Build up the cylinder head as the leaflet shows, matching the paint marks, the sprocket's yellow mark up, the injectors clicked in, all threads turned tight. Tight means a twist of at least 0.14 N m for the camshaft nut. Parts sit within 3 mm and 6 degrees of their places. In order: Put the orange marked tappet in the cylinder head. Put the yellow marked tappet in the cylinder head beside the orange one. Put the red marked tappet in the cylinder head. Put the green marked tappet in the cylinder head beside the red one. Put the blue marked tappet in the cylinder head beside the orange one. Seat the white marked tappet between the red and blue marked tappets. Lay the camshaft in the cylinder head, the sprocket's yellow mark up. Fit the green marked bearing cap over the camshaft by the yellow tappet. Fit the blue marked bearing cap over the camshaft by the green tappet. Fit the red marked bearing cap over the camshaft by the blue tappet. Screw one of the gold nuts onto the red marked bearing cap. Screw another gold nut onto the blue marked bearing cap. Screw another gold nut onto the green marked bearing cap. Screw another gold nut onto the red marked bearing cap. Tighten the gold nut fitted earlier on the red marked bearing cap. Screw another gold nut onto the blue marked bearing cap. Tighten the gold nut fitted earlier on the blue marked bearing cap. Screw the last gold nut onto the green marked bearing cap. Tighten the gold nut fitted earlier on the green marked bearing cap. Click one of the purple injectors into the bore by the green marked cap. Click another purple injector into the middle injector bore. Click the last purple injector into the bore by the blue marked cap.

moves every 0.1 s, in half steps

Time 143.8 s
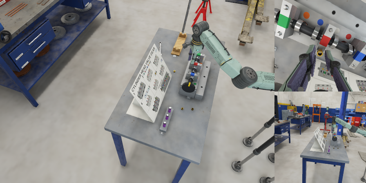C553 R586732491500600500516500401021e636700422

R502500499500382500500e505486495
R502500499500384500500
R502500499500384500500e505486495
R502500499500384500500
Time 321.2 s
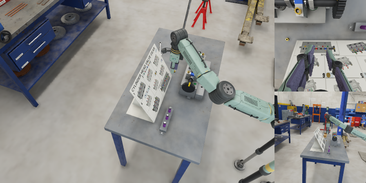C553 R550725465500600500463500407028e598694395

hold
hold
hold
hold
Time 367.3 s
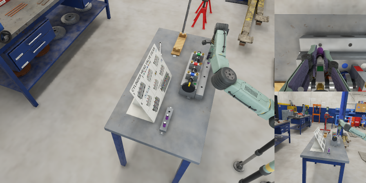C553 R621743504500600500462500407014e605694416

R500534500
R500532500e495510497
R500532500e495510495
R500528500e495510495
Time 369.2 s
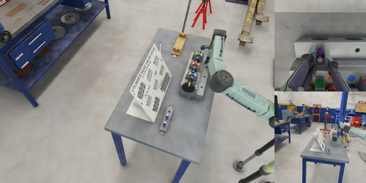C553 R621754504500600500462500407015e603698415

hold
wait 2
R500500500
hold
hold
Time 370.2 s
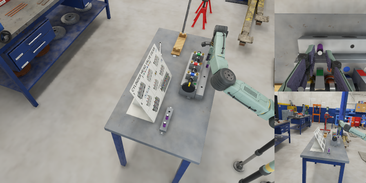C553 R621744504500600500462500407024e605693415

R502410500e521462507
R499422498e518468504
R487444485e507478489
R473460467500500500505e495484470
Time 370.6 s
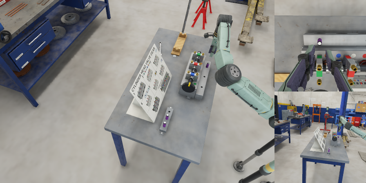C553 R621729504500600500462500407024e608686415

R450476441e480490444
R433486420e471494421
R425494410e470500411
R427500411e474504412
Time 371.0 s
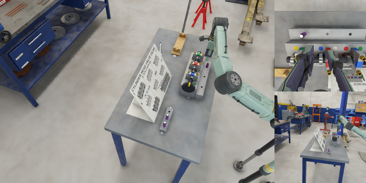C553 R608724488500600501462501407030e603685400

R423502408e478506411
R424502406e483508414
R424502406e487512417
R423502408e492512420
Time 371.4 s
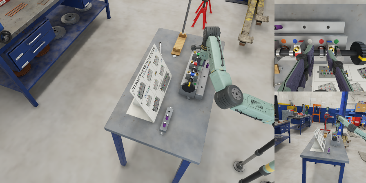C553 R591724467500600501462501407029e600687380

R427502411e496512429
R425500410e500512432
R423504408e501514434
R423508408e503516437
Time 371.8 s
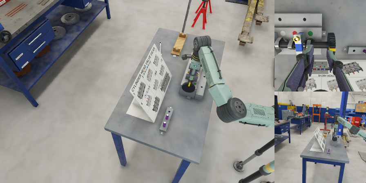C553 R576725448500600501462501407029e599690365

R425516408e504518441
R427520411e505520446
R428530413e503524453
R428536413e505526454
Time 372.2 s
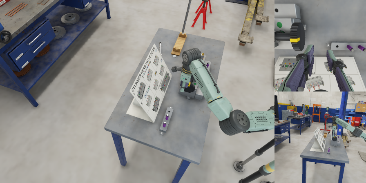C553 R560729428500600501462501407030e600695352

R430546415e504530458
R433550418e503530462
R438554424e502532467
R442556431e503530472
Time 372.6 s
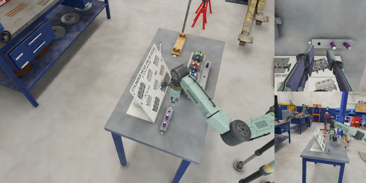C553 R545739411500600501462501407030e601702344

R457552449
R474542469
R489524487498500501500
hold
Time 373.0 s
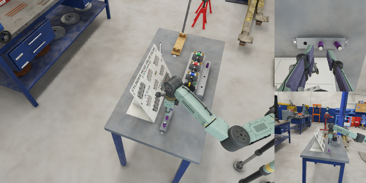C553 R539748403500600500462500407029e601707340

hold
hold
R500518500
R502536499
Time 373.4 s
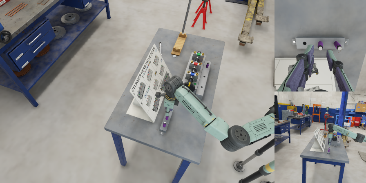C553 R539750403500600500462500407030e601707340

R502546499
R500546500
R500542500e499516494
R500536500500500500478e502514492
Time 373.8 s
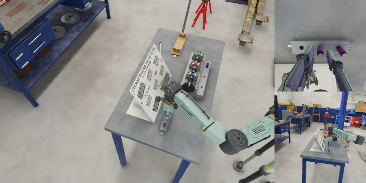C553 R539758403500600500462500407030e601712339

R500522500e501508496
hold
hold
R500500500
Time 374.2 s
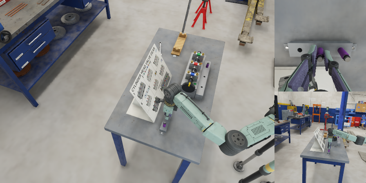C553 R539762403500600500462500407015e601713338

hold
hold
R500476500
R501452502
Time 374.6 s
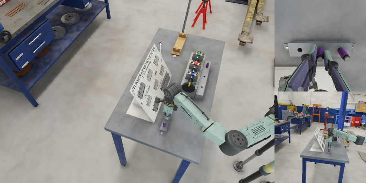C553 R539761403500600500462500407015e601713338

R515436516
R529432532e503462513
R546424550e504452519
R558422561e500456527
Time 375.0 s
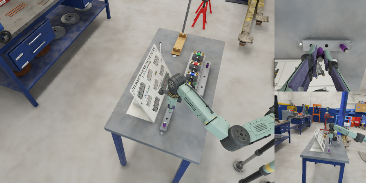C553 R543748407500600500462500407014e602705341

R566424569e498458533
R569426574e499458537
R567430571e501458541
R569432574e502458546
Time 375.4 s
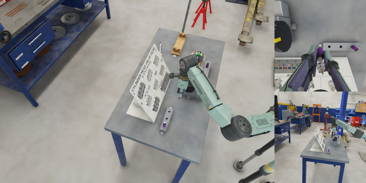C553 R557732422499600500462499407014e601695349

R572438577e501460549
R575446582e500466553
R579460584e501468558
R584470588e502470560
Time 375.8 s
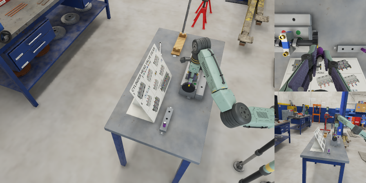C553 R573719439500600500462499407014e601687361

R582482587e502476562
R584492590e503482566
R584498590e504484571
R584500590e507486574
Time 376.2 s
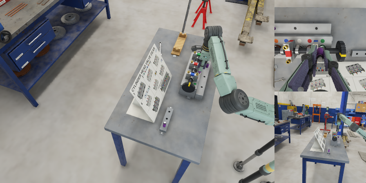C553 R591716458500600499462499407014e602683376

R584504590e499508582
R579512584e497520583
R562522568
R543532545502500500500
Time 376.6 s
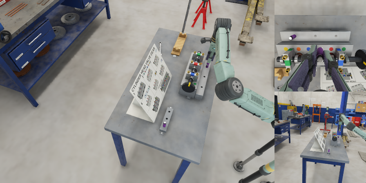C553 R608718477500600499462499407014e602684393

R522548522
R507562506e487526495
R500578500e482532488
R498580500e482534490
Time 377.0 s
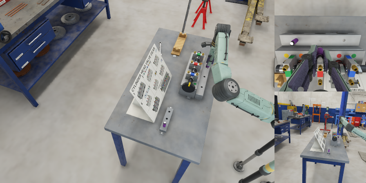C553 R612731481499600500462500407014e600690394

R498568500e485530492
R498546500e491520494
R500522500e495512497
R500506500e499502498
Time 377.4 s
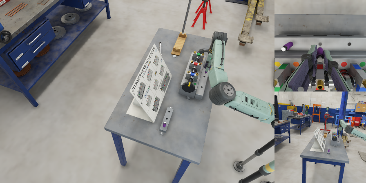C553 R612742481500600500462500407014e598694393

hold
hold
R500512500
R502524499
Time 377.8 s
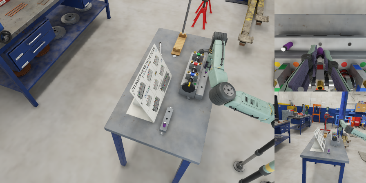C553 R612743481500600500462500407014e597695393

R502532499
R500534500
R500534500e495512497
R500532500e497510497
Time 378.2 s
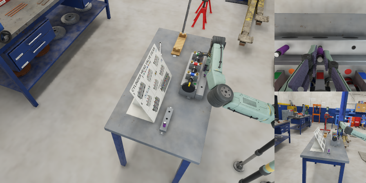C553 R612749481500600500462500407014e596698393

R500528500e496512499
R500528500e496514501
R500528500e496512499
R500532500e496514499
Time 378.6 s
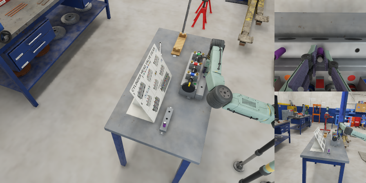C553 R612754481499600500462500407014e595700392

R500534500e496514499
R500534500499500498500e496514499
hold
hold
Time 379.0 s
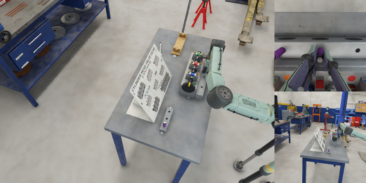C553 R612754481499600501462501407014e595700392

R500514500
R500500500
R500496500
hold
hold
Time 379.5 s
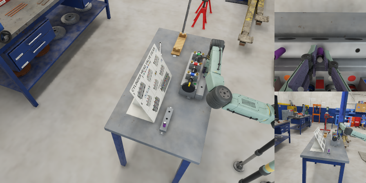C553 R612754481500600500462500407014e595700392

R502496500500500500510
hold
hold
hold
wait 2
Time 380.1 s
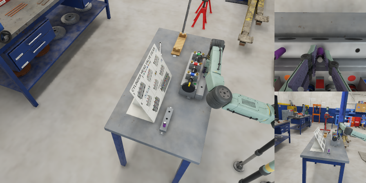C553 R612754481500600501462500407018e595700392

hold
hold
hold
hold
R500478500
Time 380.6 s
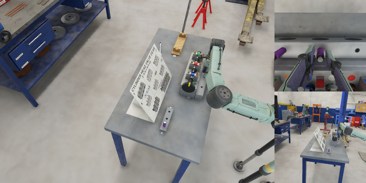C553 R612754481500600500462500407024e596700392

R500452500e508476502
R500426500e514462503
R500410500e517456506
R500408500e519458507
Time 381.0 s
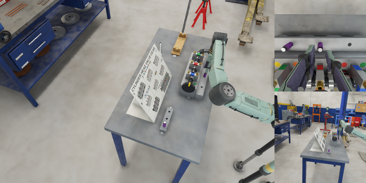C553 R612739481500600501462500407025e598693393

R499420498e517466506
R487442485498500500500e510478492
R471460466498500500505e501486471
R448478442500498500500e493496443
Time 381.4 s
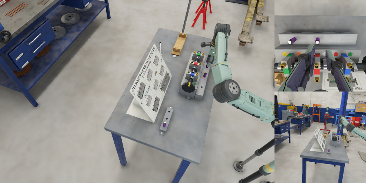C553 R609726477500600500462500407025e600688391

R430488422e489506423
R422496412500496500500e491512416
R422498412e495514419
R421502409498498500500e498516421
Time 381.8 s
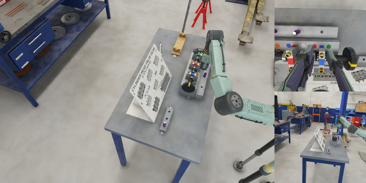C553 R594724459500600501464501407030e598690373

R422502412498498500500e503516427
R421504409e504518431
R422506412500498500500e507516434
R420512411500496500500e509518436
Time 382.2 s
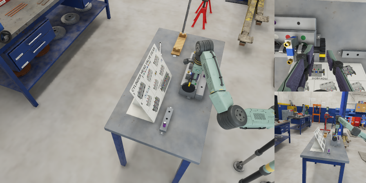C553 R579725443500600501465501406030e599694358

R422518412e507524446
R424524412498498501500e508522450
R424528412498498501500e521500447
R427532417e521496456
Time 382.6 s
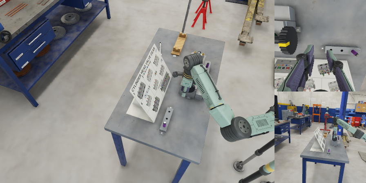C553 R562729423500600501467501406030e602697346

R427536417500496502500e513512462
R425540417e505524468
R427542417500498500500e505526472
R431544420500498500500e501528480
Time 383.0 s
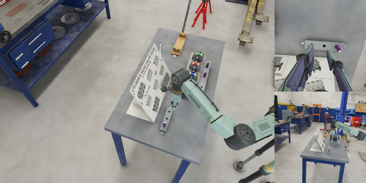C553 R545738402501600501469501405030e604701339

R437548428e500528484
R451546445498498501500
R471538468
R487522487
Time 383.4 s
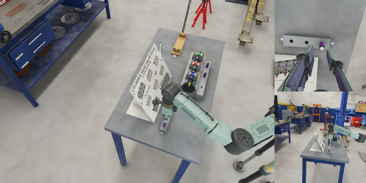C553 R535747391501600500470500405030e604706337

hold
hold
hold
hold
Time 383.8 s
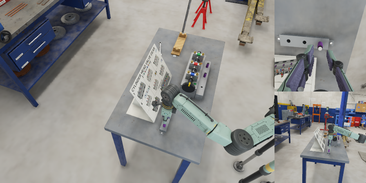C553 R534748390500600500470500405030e604707336

R500518500
R502536500
R500546500
R500546500
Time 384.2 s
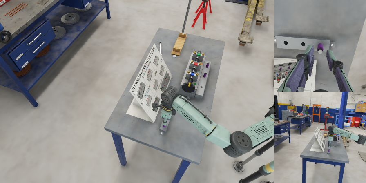C553 R534755390500600500470500405030e603710335

R500542500e502516492
R500536500500500500478
R500520500
R500510500
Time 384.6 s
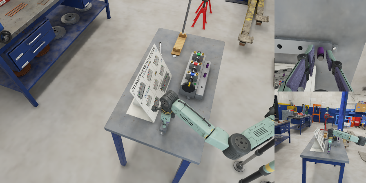C553 R534762390500600500470500405023e603714334

hold
hold
R500478500
R503454503
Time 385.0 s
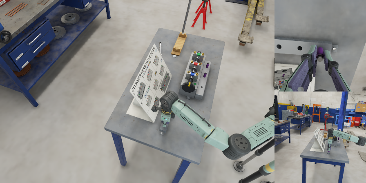C553 R534761390500600500470500405015e603713334

R517438514e503466507
R531436532e504464507
R552434551500502500500e504464509
R568432568e505460512
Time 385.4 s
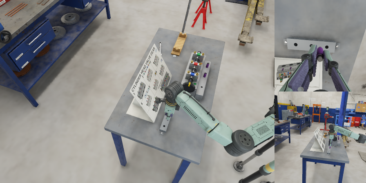C553 R541747397500600500470500405014e604706336

R576434571500502498500e502462517
R577436574500504498500e501464523
R576438578e499464529
R578440578500502498500e498462534
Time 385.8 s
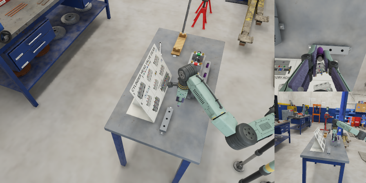C553 R555735410499600500468500405014e605698340

R580440579500502498500e497462540
R579444576500504500500e498462543
R580450579e499462547
R583456583500502498500e498466553
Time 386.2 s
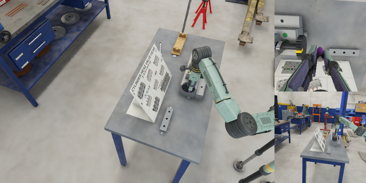C553 R574721429499600500466499406014e604689349

R587468584500504498500e499468557
R587478584e498472559
R588492587502504499500e497478563
R583506583
